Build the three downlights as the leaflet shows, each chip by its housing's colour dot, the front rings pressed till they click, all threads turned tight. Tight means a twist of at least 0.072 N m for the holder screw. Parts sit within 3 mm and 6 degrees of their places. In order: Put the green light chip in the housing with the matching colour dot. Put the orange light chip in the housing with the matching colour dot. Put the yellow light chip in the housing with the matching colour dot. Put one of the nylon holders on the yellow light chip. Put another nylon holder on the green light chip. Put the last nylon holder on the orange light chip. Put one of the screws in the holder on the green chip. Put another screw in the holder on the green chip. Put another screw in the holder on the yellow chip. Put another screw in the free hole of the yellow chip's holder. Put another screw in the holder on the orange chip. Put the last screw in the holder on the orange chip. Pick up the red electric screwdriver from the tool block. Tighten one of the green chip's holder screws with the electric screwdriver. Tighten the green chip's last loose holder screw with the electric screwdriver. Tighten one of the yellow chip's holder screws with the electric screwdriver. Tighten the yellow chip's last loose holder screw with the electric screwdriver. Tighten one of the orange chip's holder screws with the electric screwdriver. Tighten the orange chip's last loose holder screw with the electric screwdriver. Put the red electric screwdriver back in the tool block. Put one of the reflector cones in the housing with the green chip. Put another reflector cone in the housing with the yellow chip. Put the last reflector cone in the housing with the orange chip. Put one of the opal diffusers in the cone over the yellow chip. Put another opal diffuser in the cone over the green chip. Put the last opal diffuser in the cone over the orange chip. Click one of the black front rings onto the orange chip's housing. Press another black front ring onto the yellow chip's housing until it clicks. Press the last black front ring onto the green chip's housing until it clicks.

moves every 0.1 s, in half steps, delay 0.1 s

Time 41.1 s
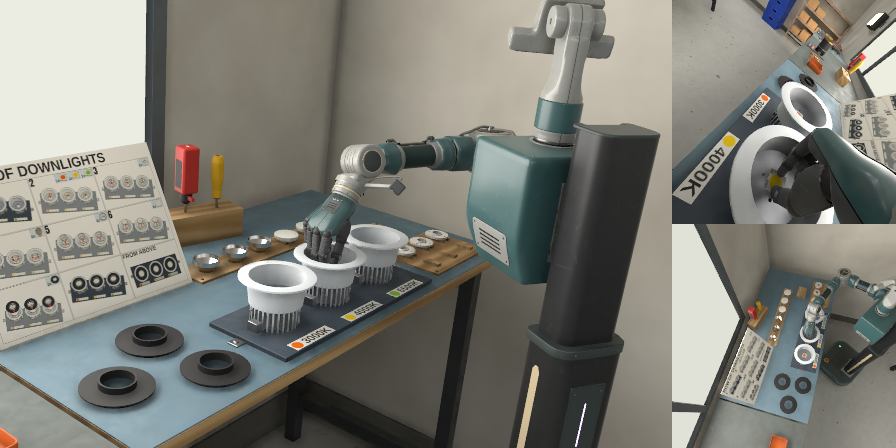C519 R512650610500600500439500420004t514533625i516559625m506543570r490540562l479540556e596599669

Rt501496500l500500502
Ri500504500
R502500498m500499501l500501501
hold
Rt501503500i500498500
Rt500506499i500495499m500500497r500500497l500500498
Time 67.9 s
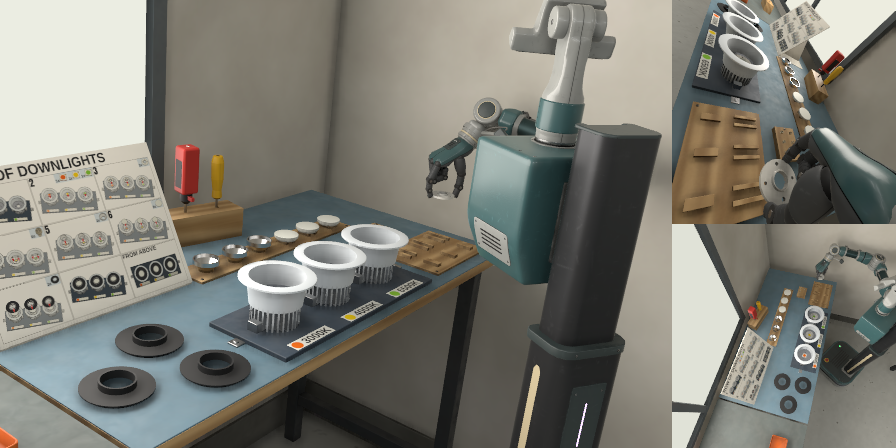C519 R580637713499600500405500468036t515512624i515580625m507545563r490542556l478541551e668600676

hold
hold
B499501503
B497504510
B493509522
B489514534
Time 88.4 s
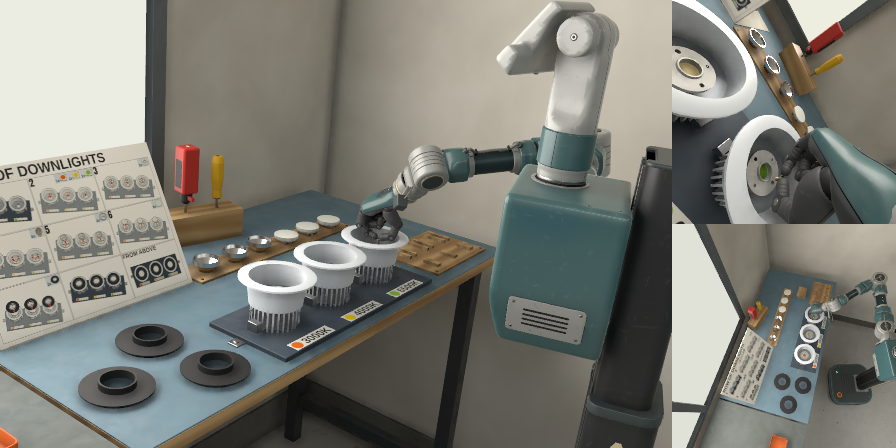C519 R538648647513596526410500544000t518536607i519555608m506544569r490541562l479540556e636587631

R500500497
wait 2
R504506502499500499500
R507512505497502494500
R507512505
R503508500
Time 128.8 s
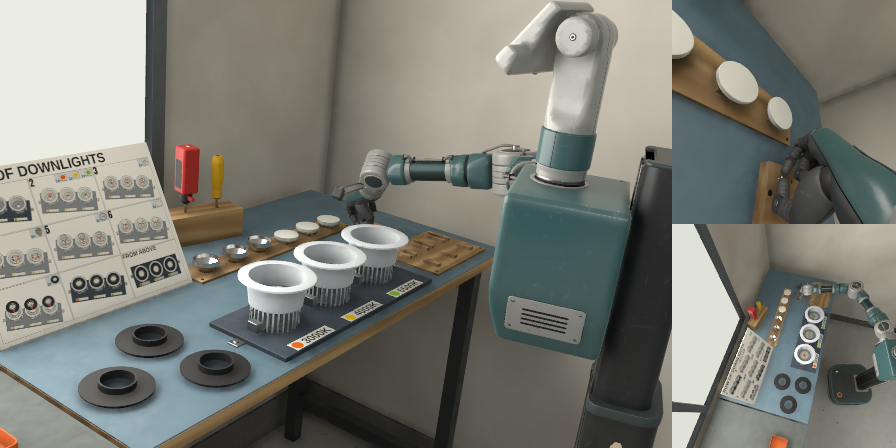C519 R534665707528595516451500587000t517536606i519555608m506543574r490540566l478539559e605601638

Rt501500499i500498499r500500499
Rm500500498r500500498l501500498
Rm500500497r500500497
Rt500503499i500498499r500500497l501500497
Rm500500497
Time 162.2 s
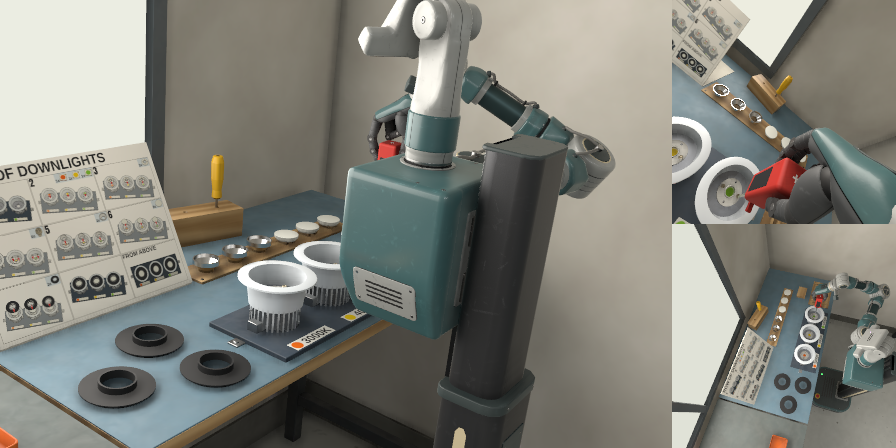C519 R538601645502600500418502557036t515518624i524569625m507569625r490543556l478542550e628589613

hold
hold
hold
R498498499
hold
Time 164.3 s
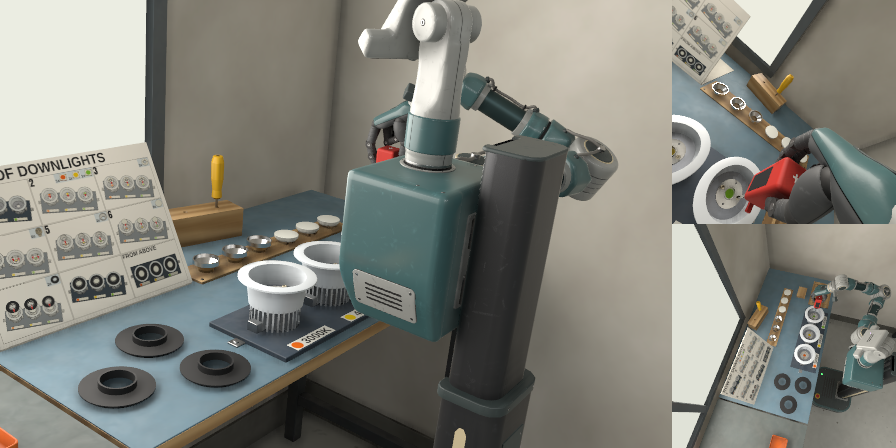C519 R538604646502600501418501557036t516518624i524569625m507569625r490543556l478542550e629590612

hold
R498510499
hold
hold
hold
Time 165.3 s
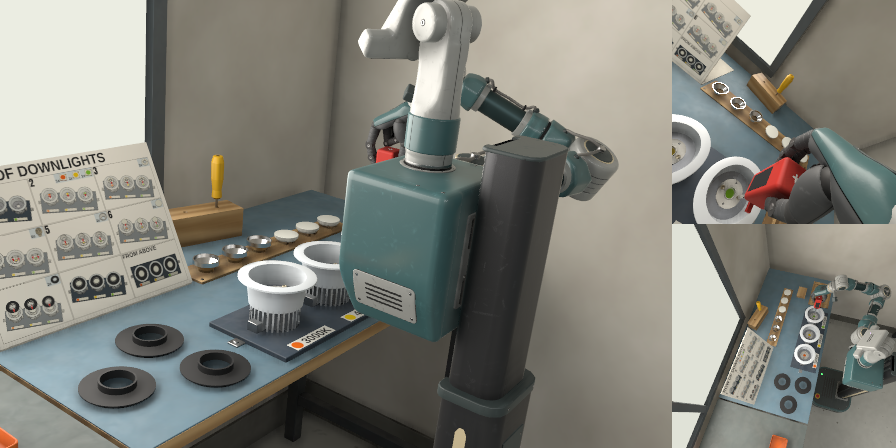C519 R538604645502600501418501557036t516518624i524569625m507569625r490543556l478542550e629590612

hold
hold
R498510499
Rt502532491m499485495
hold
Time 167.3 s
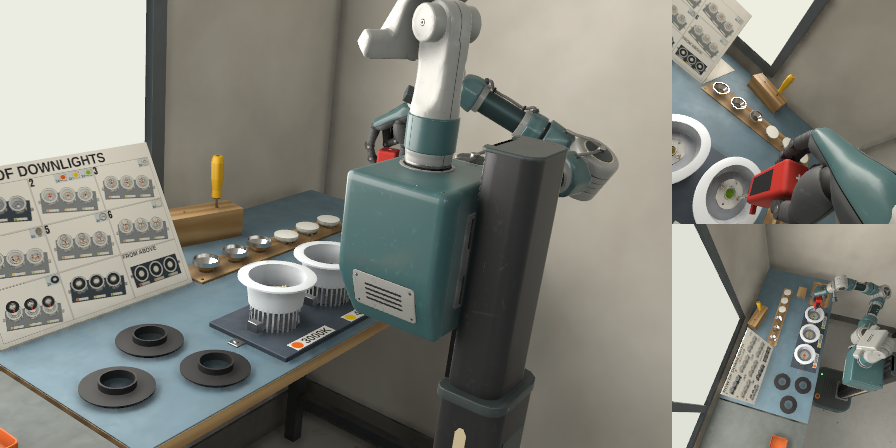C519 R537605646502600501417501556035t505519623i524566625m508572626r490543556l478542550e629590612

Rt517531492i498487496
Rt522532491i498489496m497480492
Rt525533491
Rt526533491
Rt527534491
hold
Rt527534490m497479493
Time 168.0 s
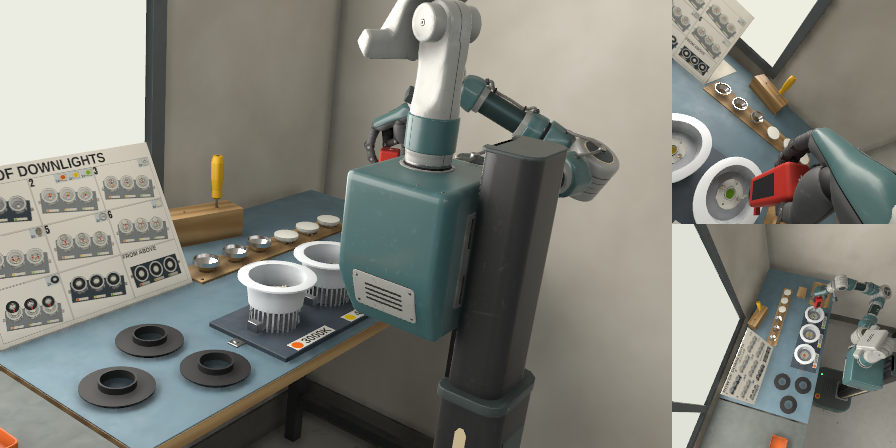C519 R537605646501600501416500554034t502519623i524565624m508572626r490543556l478542550e630590611

hold
R501506498498498499500
R501504498498488499500
R502500497498480499500
R500498496500474500500
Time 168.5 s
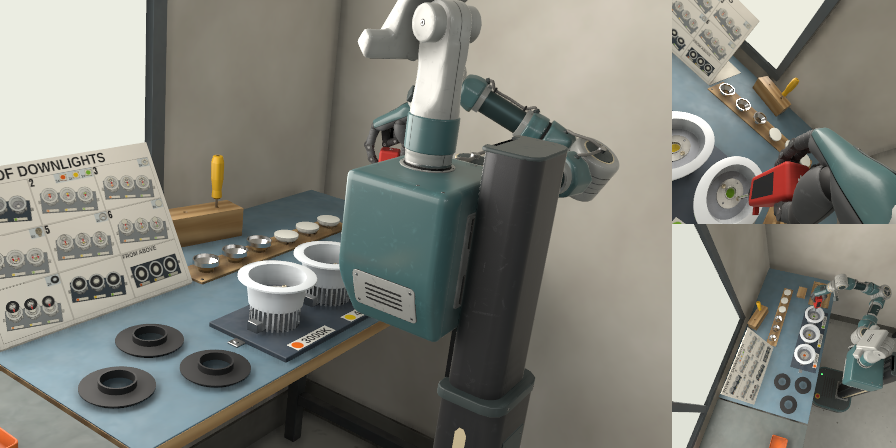C519 R538605646501600501413501549035t505518623i524565625m506571626r490543556l478542550e630590611

R500496496500470500500t523534490i497486496m499480493
R500496496500468500500
R500494496500468500500t519534489m499482493
R501494494500468500500
R501494494500470500500
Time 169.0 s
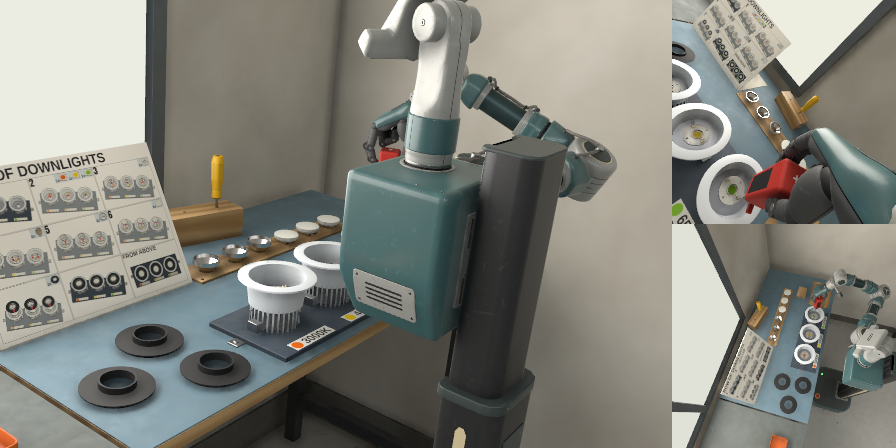C519 R538604646502600501403501522036t516517624i523568625m506569626r490543556l478542550e629590612

R500492496502474501500t511534489m500486494
R500488496502480501500
R500486496500486500500t505533490i499483494m500488495
R500486496500494500500
Rt500532491
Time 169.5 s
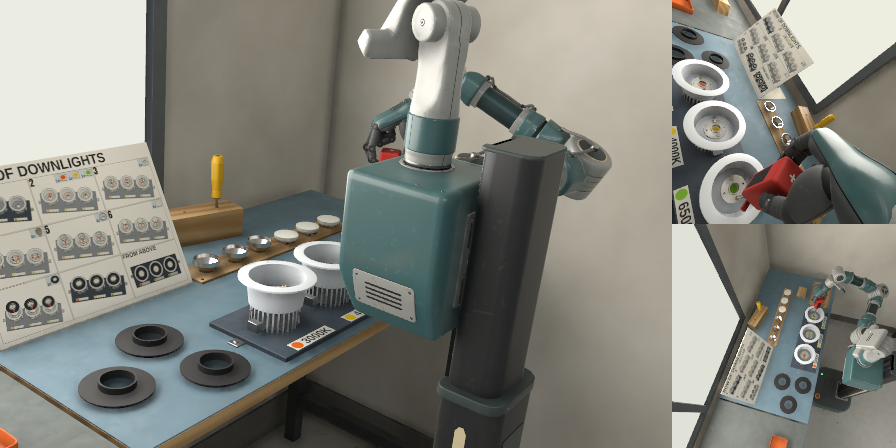C519 R538604645501600501400501500035t525518624i522569626m505567625r490543556l478542550e627590614

hold
Rt498532491
hold
Rt496531491
Rt496532491
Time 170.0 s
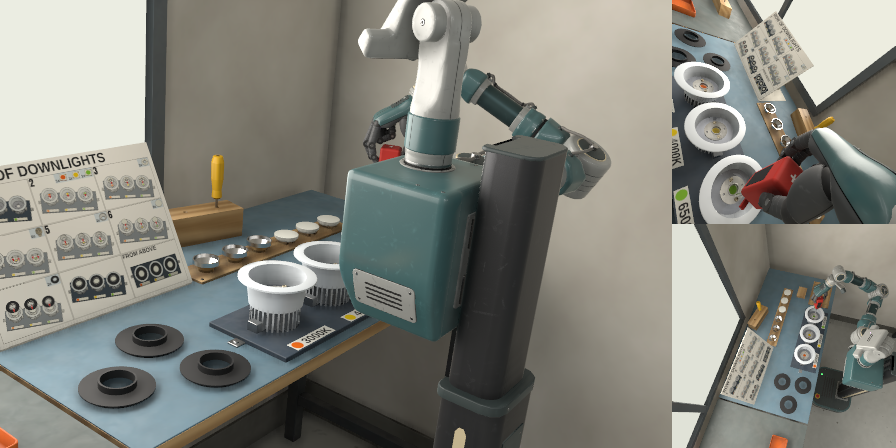C519 R538603645501600502400501499035t525518624i523570625m504567625r490543556l478542550e627590615

R502502497t495532491i499482495m501488495
hold
Rt496532491
hold
hold
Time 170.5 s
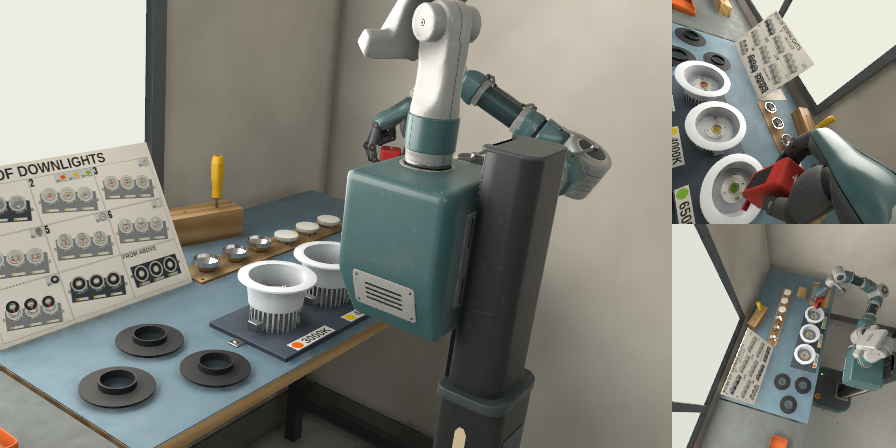C519 R538604645501600502400501499036t518518625i523569625m506569626r490543556l478542550e627590614

R494490491500506500500
R487482483500512500500
R476480469498524499500
R470486461498532499500
R469494463499530497500t500532490i498484495m500485494
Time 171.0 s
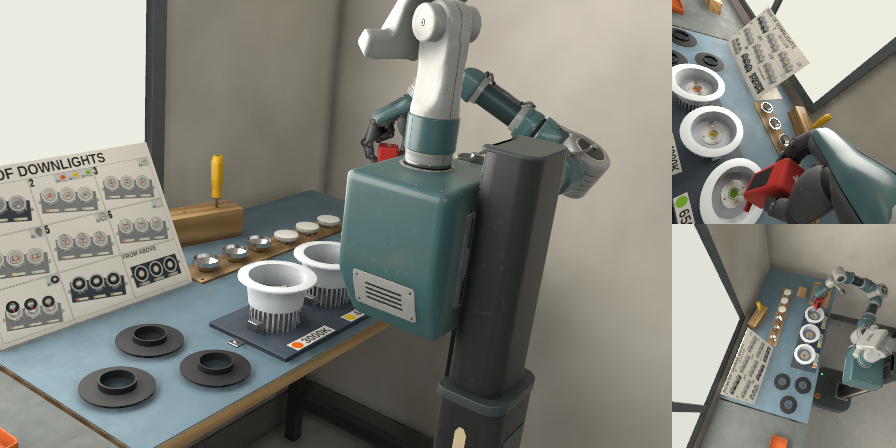C519 R536601643502600501400501508036t517518625i523569625m506569626r490543556l478542550e626590615

R477500472501524498500
R487500483500514500500
hold
hold
hold
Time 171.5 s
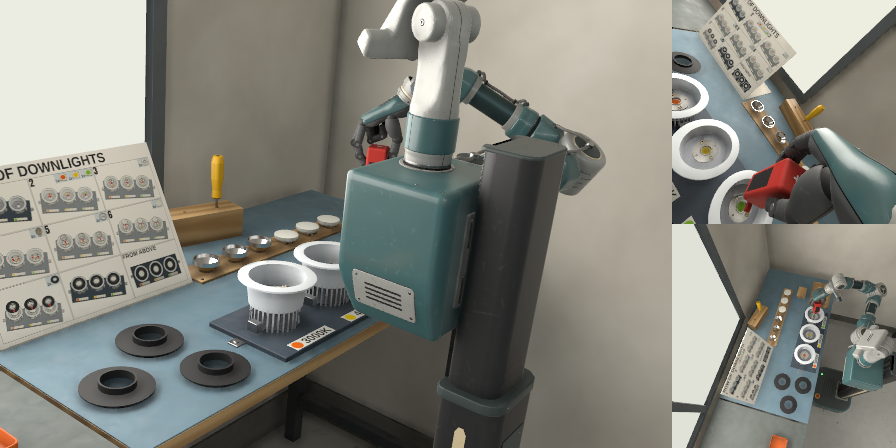C519 R531601637502600500403502525036t515518624i523569625m506569626r490543556l478542550e625589617

hold
hold
R499494495
hold
hold
hold
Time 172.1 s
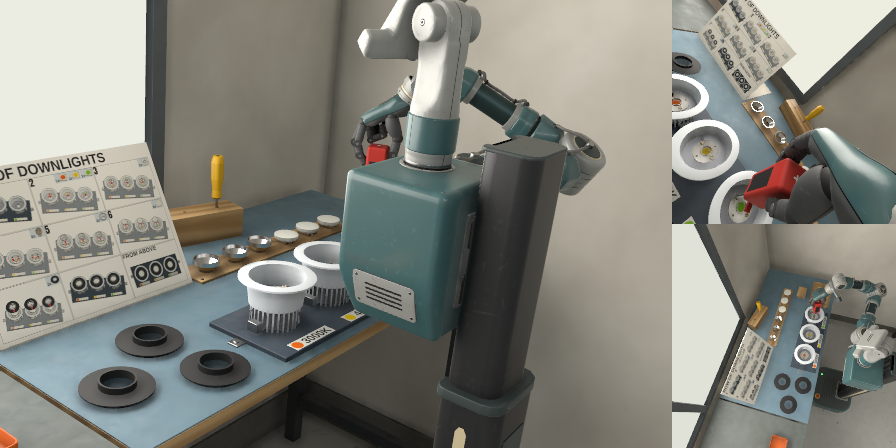C519 R531601637502600500403502525036t515518624i523569625m506569626r490543556l478542550e625589617

R500500496503500499500
R500504496505500499500
R500506496507500500500
R500506496505500499500
R500506496503500499500
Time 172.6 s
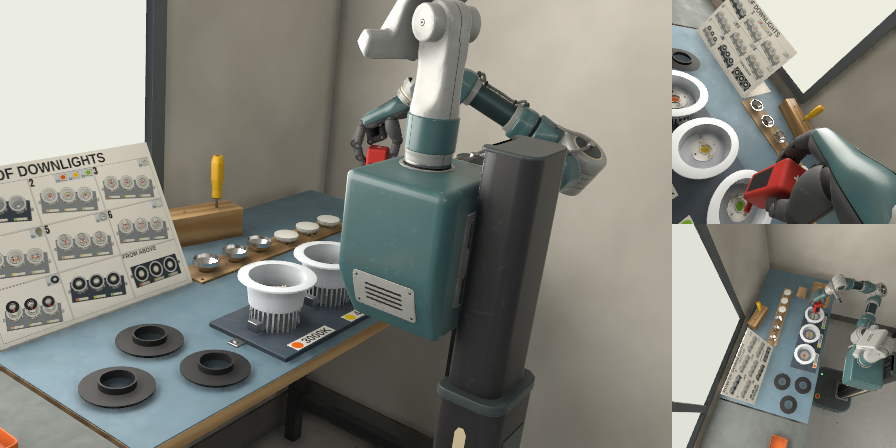C519 R531602637503600504403502525036t515518624i523569625m506569626r490543556l478542550e626589616

R500506496
R499506497
R499506497
R501508498
R502510497
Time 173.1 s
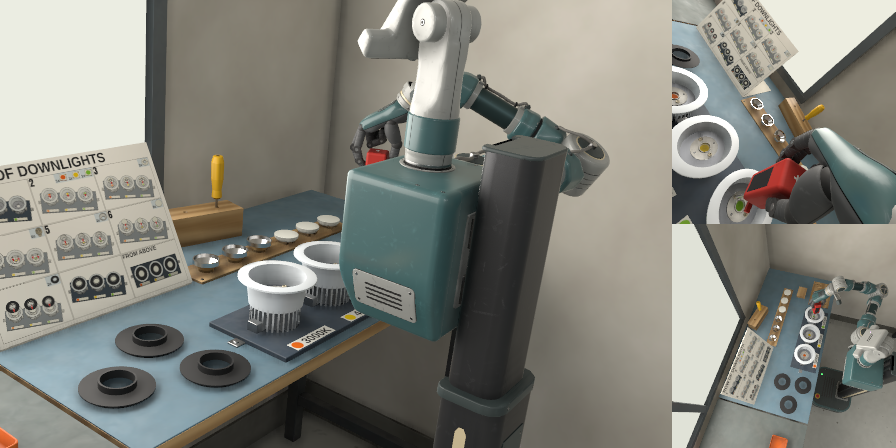C519 R531604637503600504403501525036t515518624i523568625m506569626r490543556l478542550e626589615

hold
R499510497
hold
hold
hold
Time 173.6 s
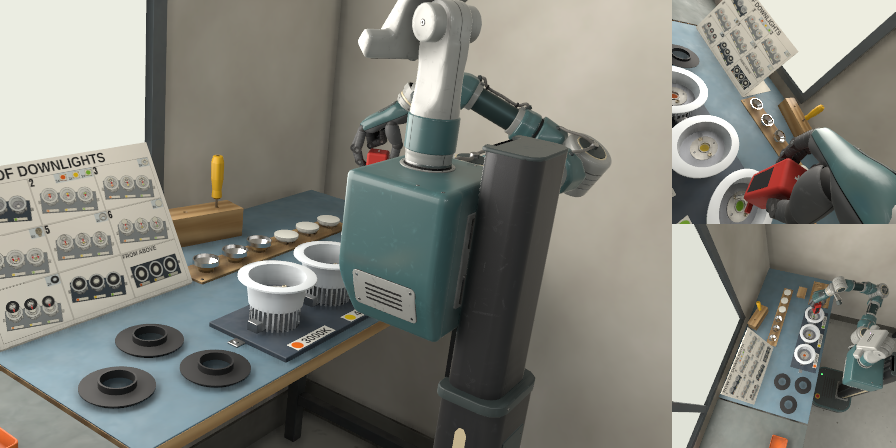C519 R531604636502600504403501525036t514518624i523568625m506569626r490543556l478542550e627589615

hold
hold
hold
hold
hold
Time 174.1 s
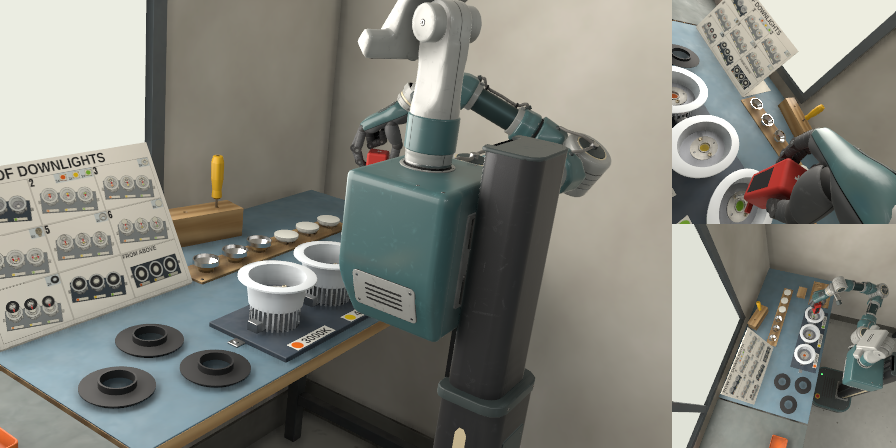C519 R531604636502600504403501525036t514518624i523568625m506569626r490543556l478542550e627589615

R499510497
hold
hold
hold
Rt504533491i499485496m499484494
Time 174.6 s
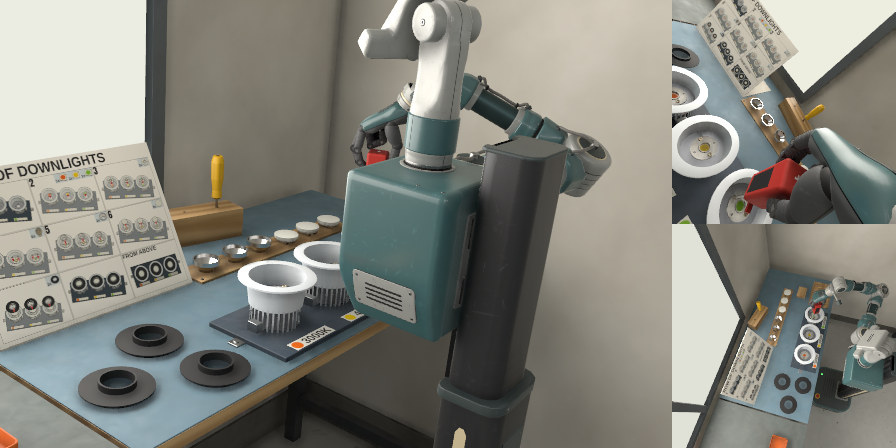C519 R531604636502600504403501525036t514518624i523568625m506569626r490543556l478542550e627589615

hold
R499510497
hold
hold
hold
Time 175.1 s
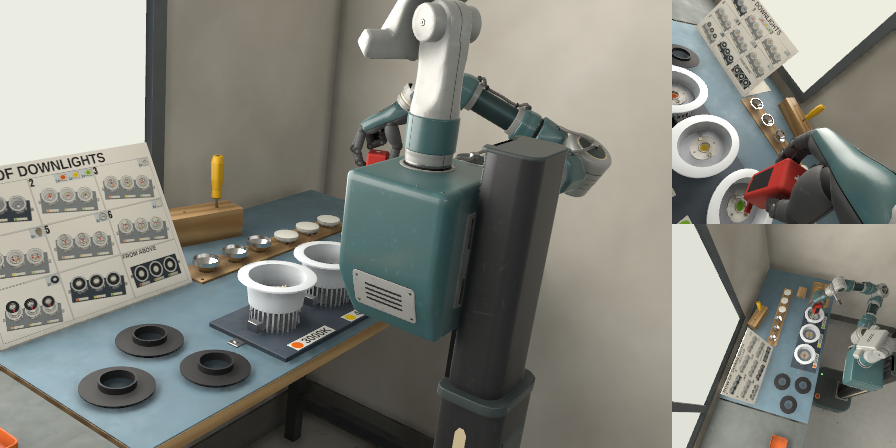C519 R531604636502600504403501525036t515518624i524568625m506569626r490543556l478542550e627589615

R501510498
hold
R499510497
hold
hold
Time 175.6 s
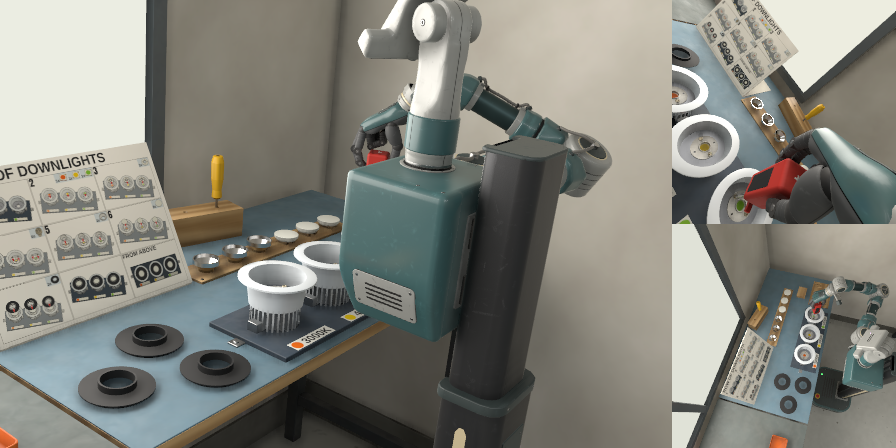C519 R531604637502600504403501525036t515518624i524568625m506569626r490543556l478542550e627589614

R499510497
hold
R499510497
hold
hold
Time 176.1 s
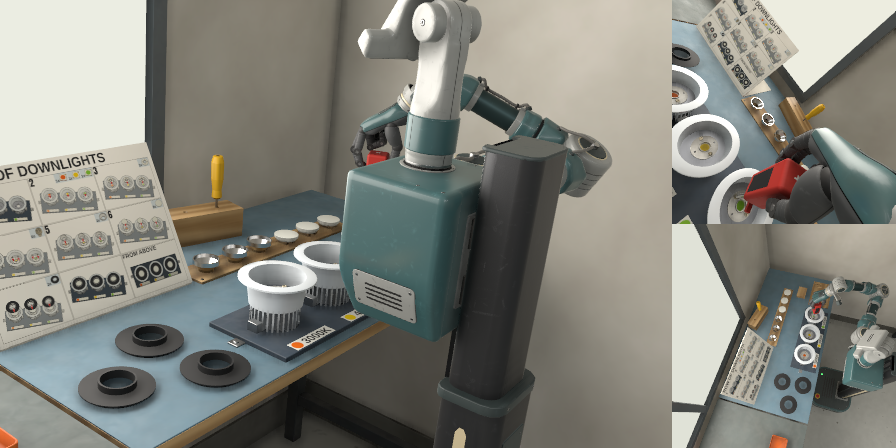C519 R531605636502600504403501525036t514518624i524568625m506569626r490543556l478542550e627589614

hold
hold
hold
R499510497t508533491i498486496
hold
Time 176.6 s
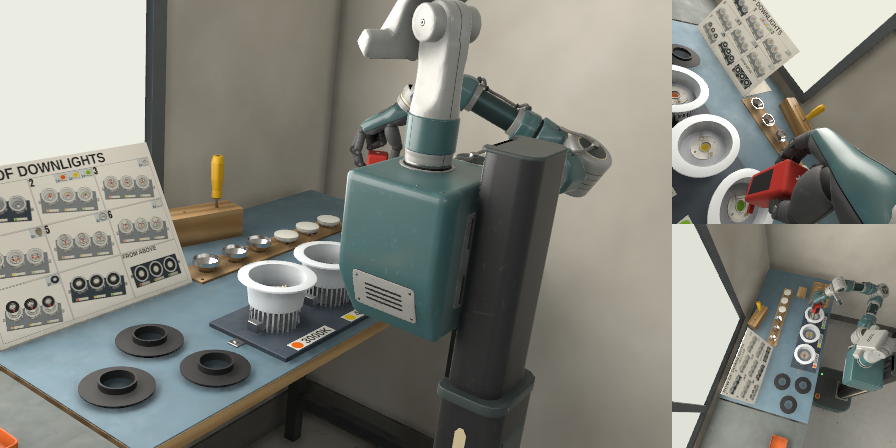C519 R531605636502600504403501525036t510518624i524567625m506570626r490543556l478542550e627589614

R501510498t514533491i498488497m499482493
Rt519534491i498490497m498481493
Rt523534491m498480493
Rt524534490
Rt525535490m498480492
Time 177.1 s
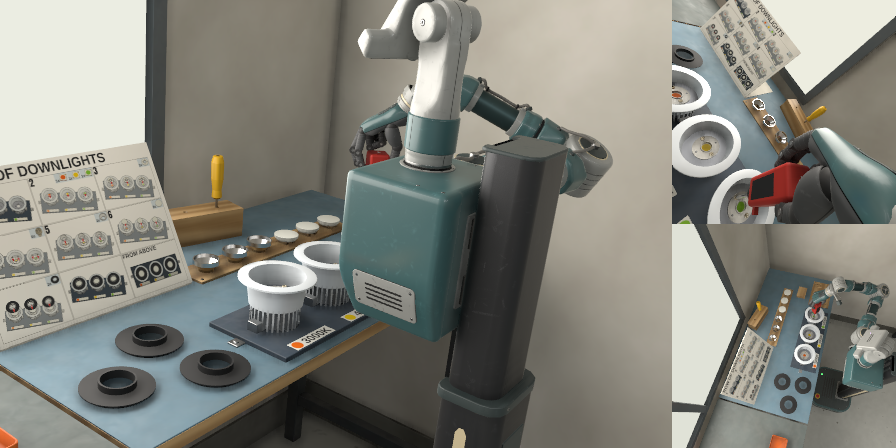C519 R531605636502600504403501523035t503518623i524564624m508571626r490543556l478542550e627589614

R500508500499500497500t526535490m497480492
R501506498499492497500
R501502498501482498500
R501500498501474498500
R502498497500468500500t523535489i498489497m498481493
R500496496500468500500
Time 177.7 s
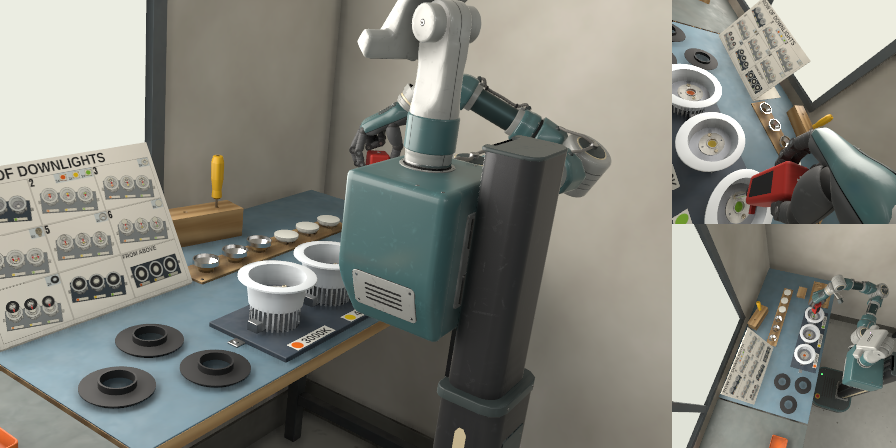C519 R531605637502600505400502506036t510517624i524566625m506570626r490543556l478542550e626589615

R501496494500468500500t519535489i497486496m499482493
R501494494500468500500
R501494494500470500500m500484494
R501494494500472500500
R501490494500476500500t508534489i499484495m500487494
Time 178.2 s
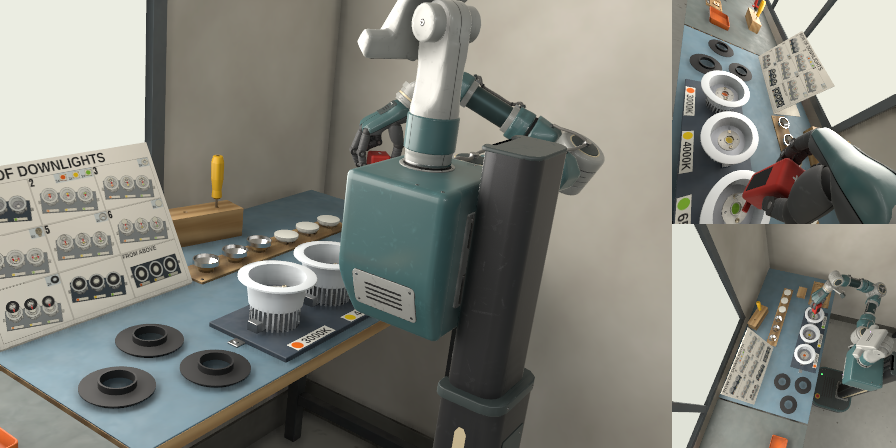C519 R532605636501600505403502476036t522517625i522568625m504568625r490543556l478542550e624589618

R500488496500482500500
R500488496502492501500t503533490m500488495
R502488497502498501500t500532490m501488495
hold
R500488496t497532491
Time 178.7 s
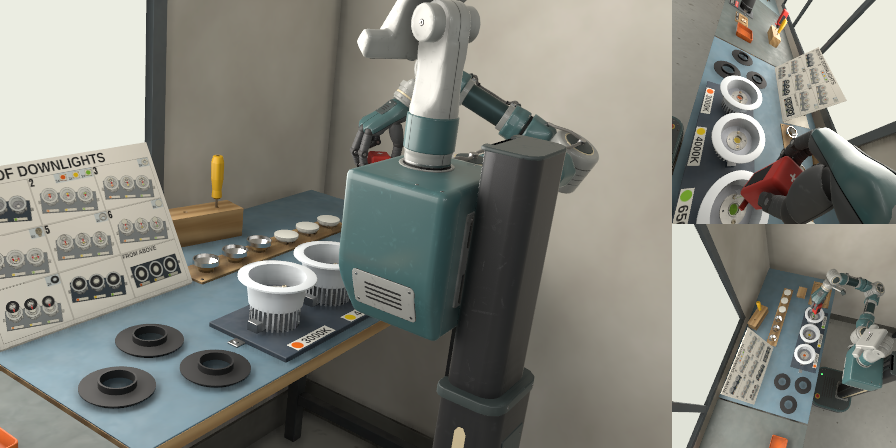C519 R532604636500600505407502464035t526519624i523570626m504567625r490543556l478542550e623589619

hold
R500496500t495531491
R501478498t495532491
R498458492
R481448470500504500500t495532491
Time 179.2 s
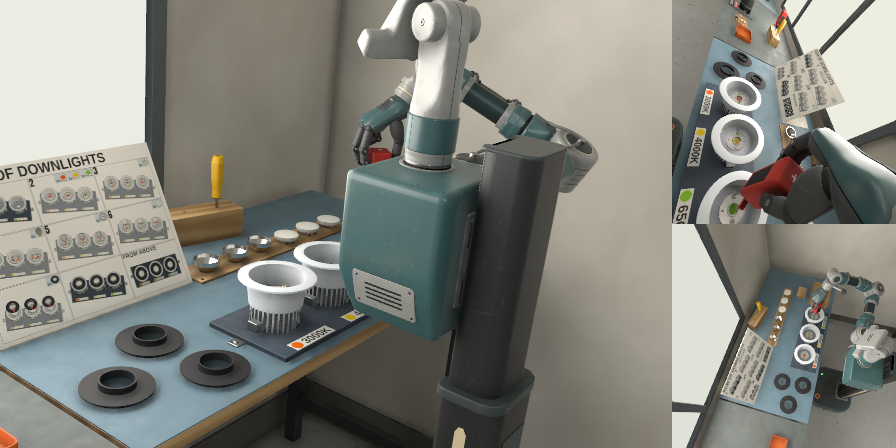C519 R532602636500600505406502465035t523518624i523570626m505567625r490543556l478542550e622589620

R460450446500506500500
R443464424500508500500t496532490i499483495
R437482415500508500500
R440504417500508500500
R450520428500506500500t499531491m500484494
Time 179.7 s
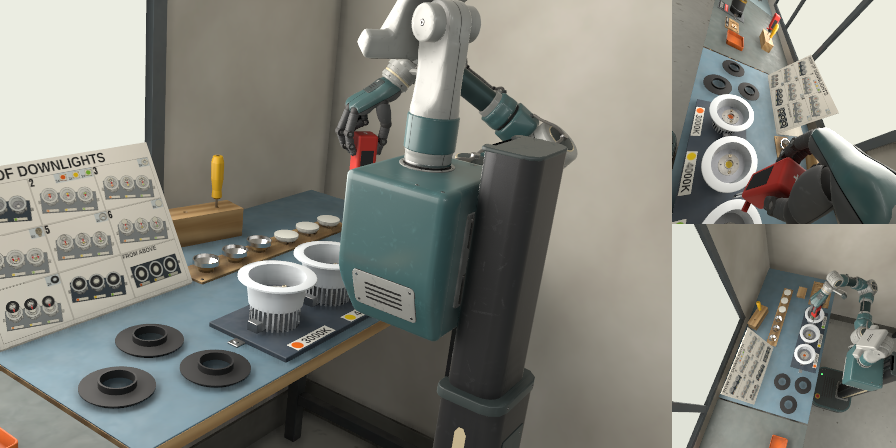C519 R522592623500600505405502470036t517518624i523569625m505569626r490543556l478542550e612587627

R469536451499504502500
R485544475499502502500
R498530492
R500512496
hold
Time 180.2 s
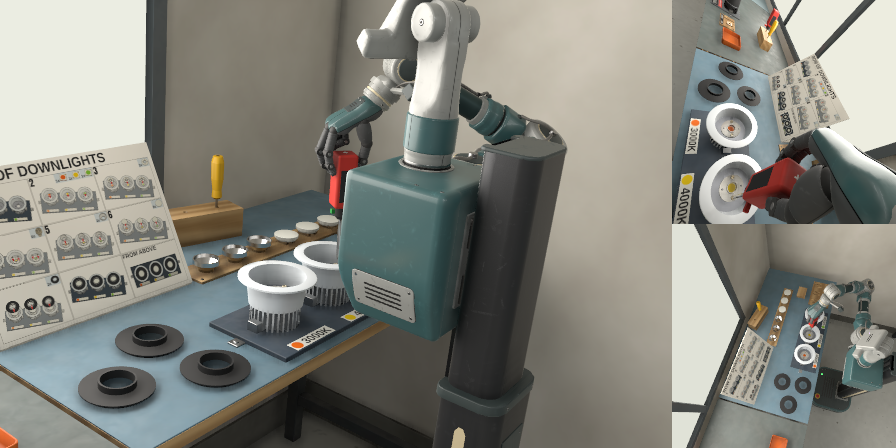C519 R515601613500600505404501473036t515518624i524569625m505570626r490543556l478542550e610587629

hold
hold
R500502500
R498508503
R496512502
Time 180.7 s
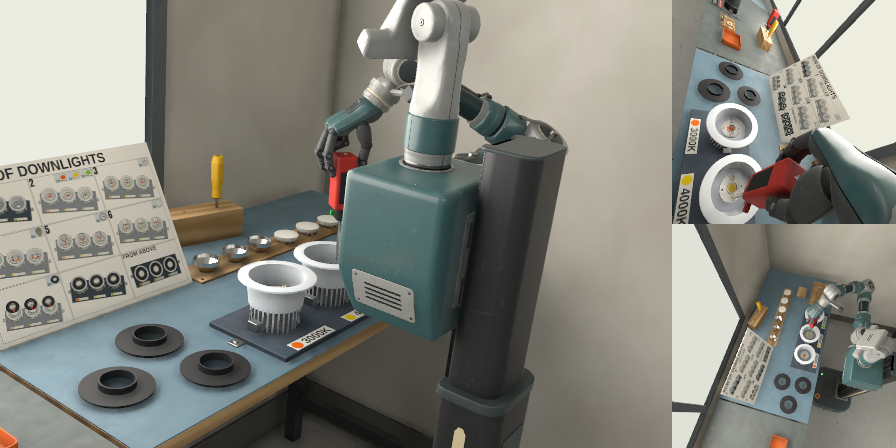C519 R514601613500600505404501473036t515518624i524569625m505570626r490543556l478542550e610587629

R498510499
R500508496
R500506496
R500508496
R499512497
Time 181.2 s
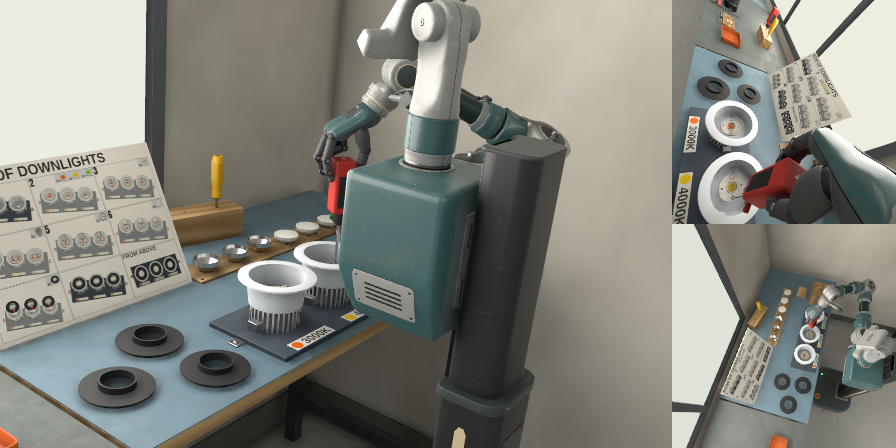C519 R514604614499600505404501473036t515518624i524569625m505570626r490543556l478542550e611587628

hold
hold
hold
hold
hold
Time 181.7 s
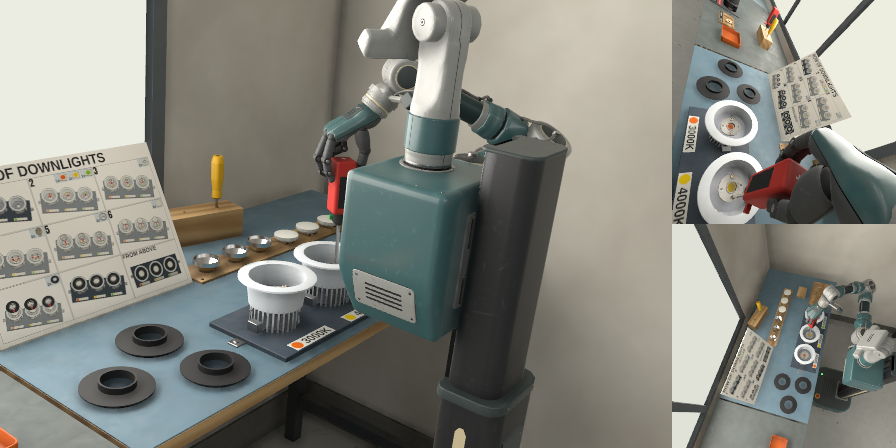C519 R514604614499600505404500473036t513518624i524568625m505570626r490543556l478542550e611587628

hold
hold
hold
R500510496t504532491i498485496
hold
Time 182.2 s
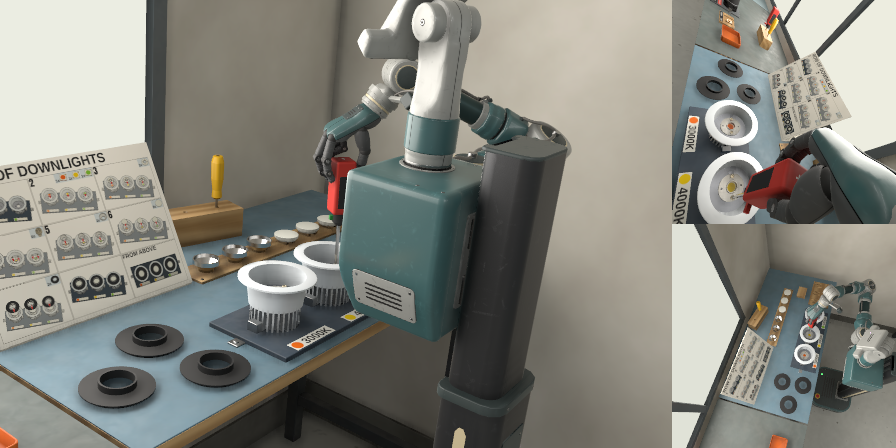C519 R514604614499600505404500473036t513518624i524568625m506570626r490543556l478542550e611587628

hold
R501510498
hold
R499512497
hold
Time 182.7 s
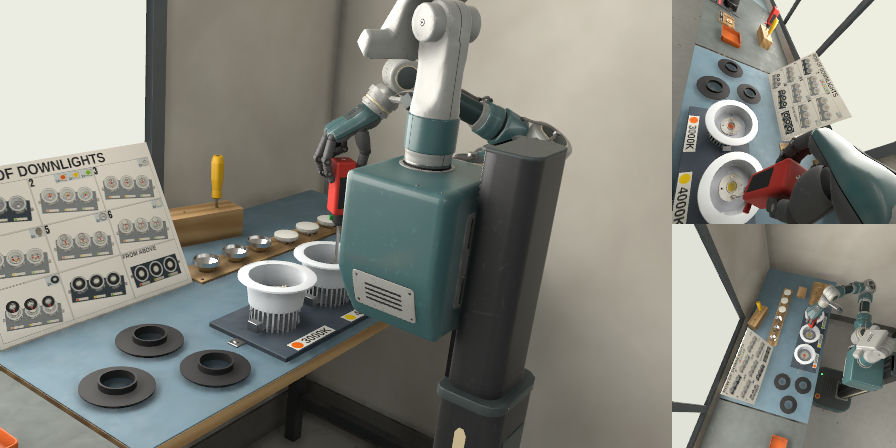C519 R514604614499600505404500473036t514518624i523568625m505570626r490543556l478542550e611588628

hold
hold
hold
hold
hold
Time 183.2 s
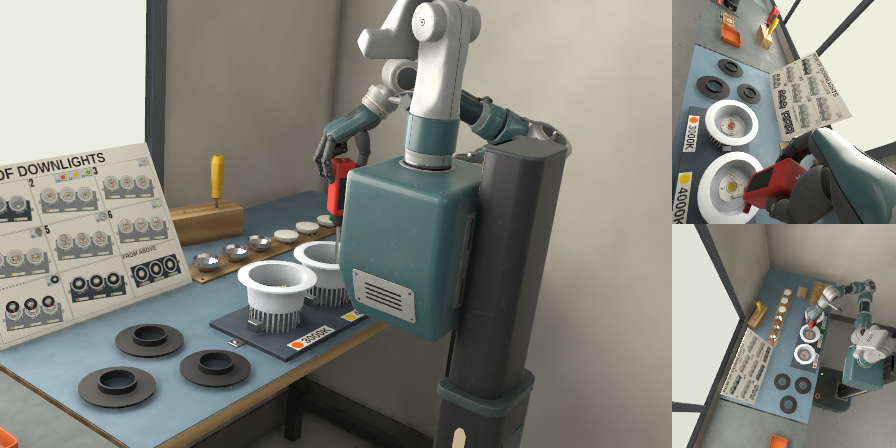C519 R514604614499600505404500473036t514518624i523568625m505570626r490543556l478542550e611587628

hold
hold
hold
R500510496
hold
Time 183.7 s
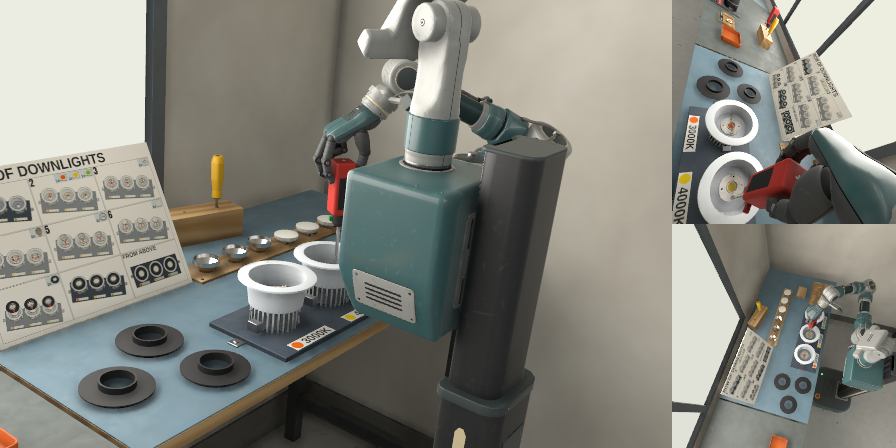C519 R514605614499600505404500473036t514518624i523568625m505570626r490543556l478542550e611588628

hold
R501510498
hold
hold
R499510497
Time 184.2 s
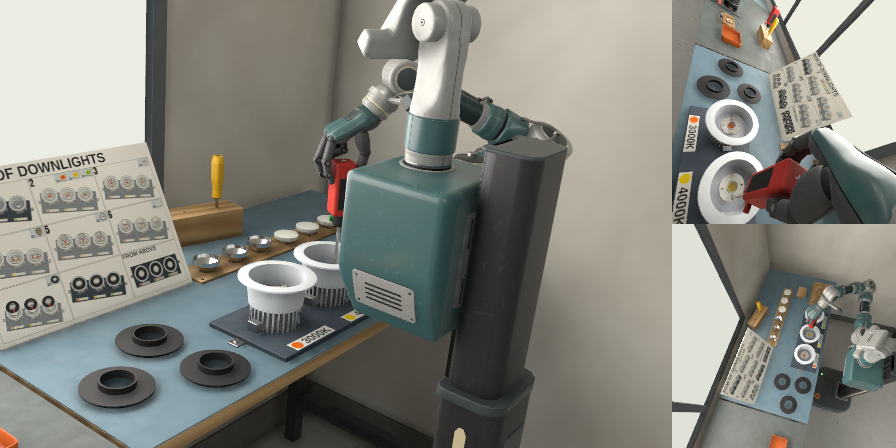C519 R514605614499600505404500473036t514518624i523568625m505570626r490543556l478542550e612588628

Rt508533491m500483493
Rt514534491i498489497
Rt520535491i498492498
Rt523535491m497482494
R499506497501500498500t524536491
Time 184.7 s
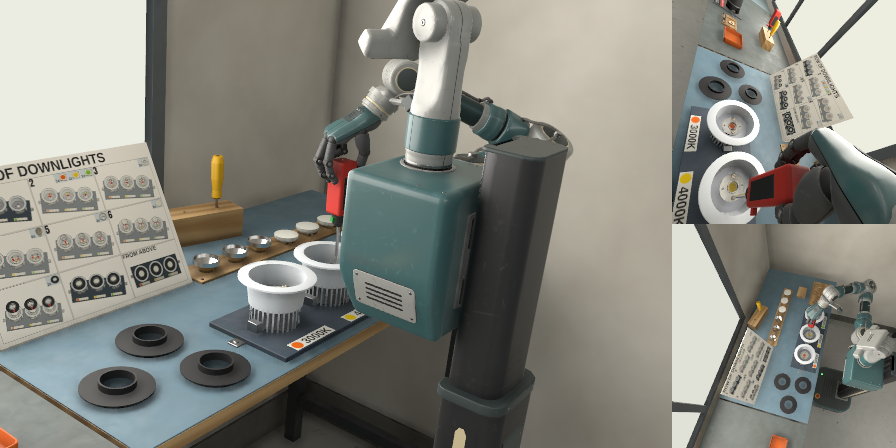C519 R514605614499600505404500471035t502517623i523563624m508570625r490543556l478542550e612588628

R499504497501492498500t525536490
R499502497501482498500t526536490i499492497
R500500496501472498500
R500498496501468498500t524536489i498490496
R501496494501468498500
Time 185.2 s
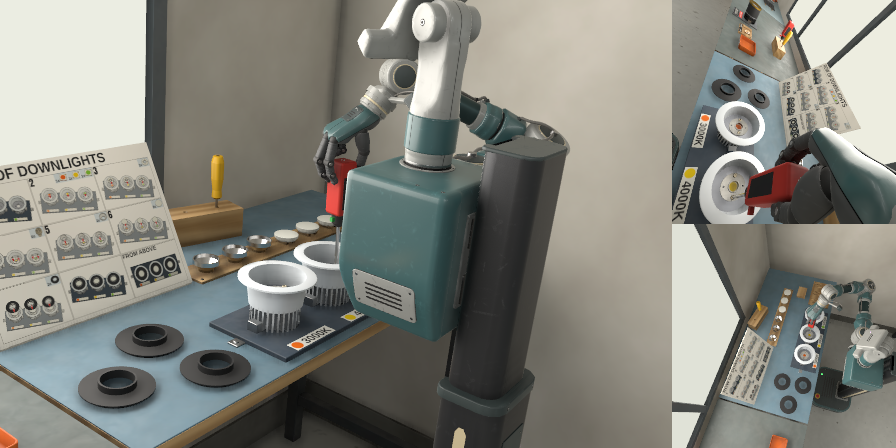C519 R514605614498600505409500458036t508516624i524565625m506570625r490543556l478542550e610588629

R501496494500468500500
R501494494500468500500t516535489i498486496m499484493
R501494494500470500500
R501492494500472500500t510534490m500485494
R503490495500476500500
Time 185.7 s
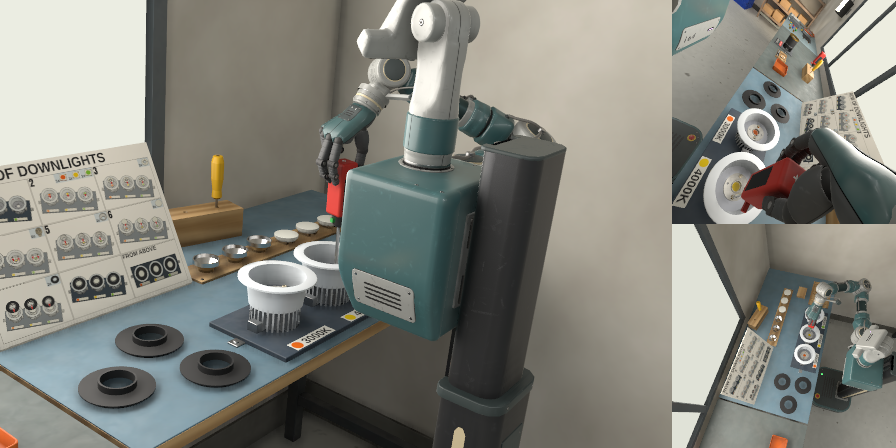C519 R514605613498600504426501432036t521517624i523569625m505568625r490543556l478542550e605588632

R502488497500482500500t504532490i499483495
R500488496500490500500
R500488496t499532491
Rt496531491m500488495
hold
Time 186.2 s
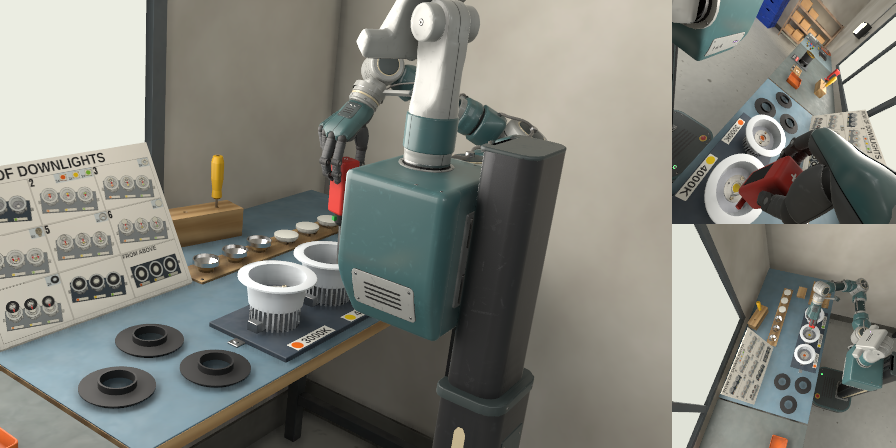C519 R514603613497600504437501422034t527519624i523570626m505566625r490543556l478542550e602588633

Rt494532491
hold
Rt494532491
R498494492500504500500
R494486487502508501500t495532490
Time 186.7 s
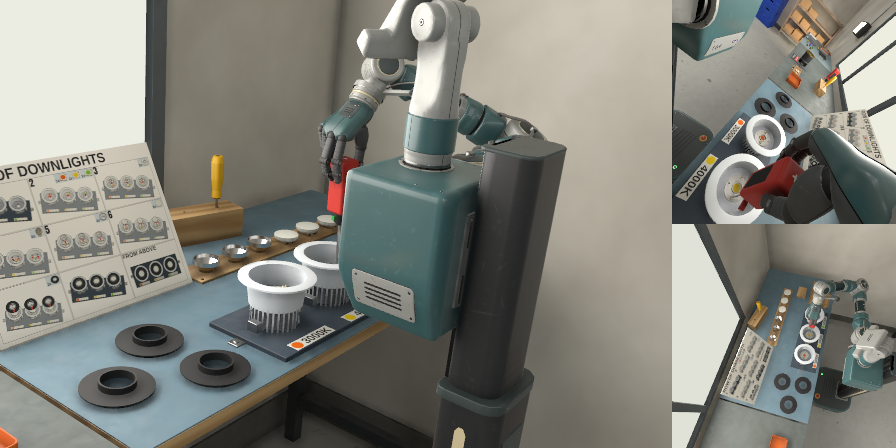C519 R514603613497600504436501423035t521518625i523569626m505568626r490543556l478542550e602588633

R487480476501518503500
R479482462501528503500
R476490455501532503500t499532491m500484494e502490497
R479498462501530503500
R487500476501520503500
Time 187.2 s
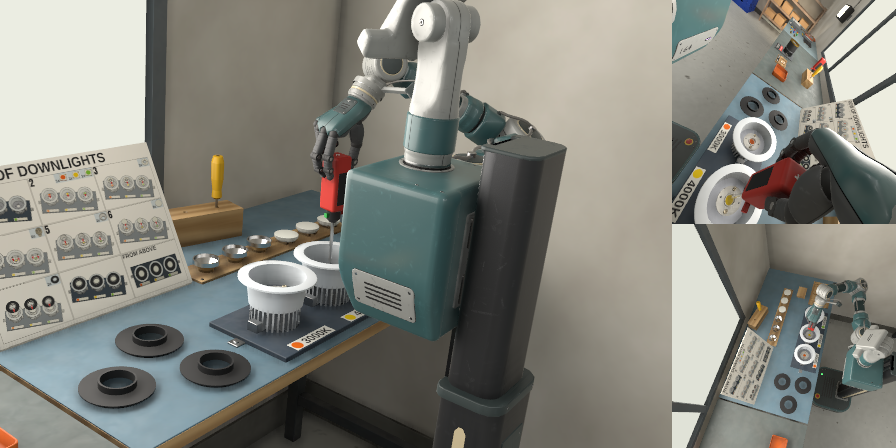C519 R510600607496600505424500435036t516518624i523569625m505570626r490543556l478542550e600587634

R494500487
hold
hold
hold
R499504497
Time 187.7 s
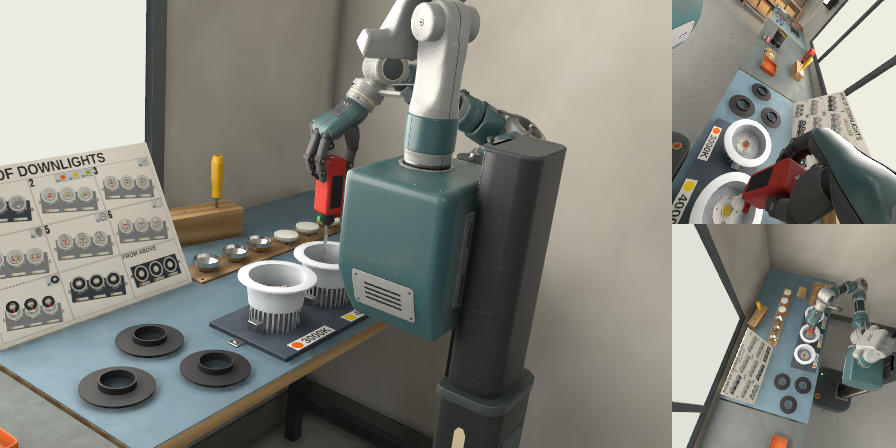C519 R509601604496600505419499442036t515518625i523569625m505570626r490543556l478542550e600586634

R498512499t500532490m500484493
R498512499
R500508500
R499506497
R500508496
